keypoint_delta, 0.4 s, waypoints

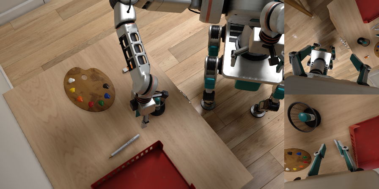R -59 1327 587, -10 99 -8, 45 -3 -89, 49. L 357 1034 651, 0 100 0, -98 0 19, 144. Camera 1442, -4 88 47, 100 4 0

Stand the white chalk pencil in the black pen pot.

R487528467463491474487495489 L500500500500500500500500500
